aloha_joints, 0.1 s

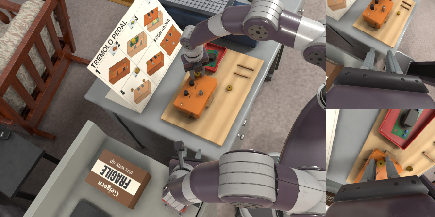R joints -3 41 23 68 0 48 -131, 546 -162 832, 0 0 -100, -72 -70 0, 30. L joints 22 10 29 115 62 50 35, 395 163 923, 23 -64 -73, -94 -33 0, 34. Torso joints 631. Base. Camera 186 362 1827, 37 -29 -88, -86 -48 -19
[0.393, 0.167, 0.504, 2.004, 1.084, 0.876, 0.617, 0.36, -0.055, 0.714, 0.400, 1.193, 0.000, 0.833, -2.286, 0.32, 0.631, 0.000, 0.000, 0.000]

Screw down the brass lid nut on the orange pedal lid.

[0.393, 0.167, 0.504, 2.004, 1.084, 0.876, 0.617, 0.36, -0.052, 0.712, 0.401, 1.196, 0.004, 0.829, -2.676, 0.00, 0.631, 0.000, 0.000, 0.000]
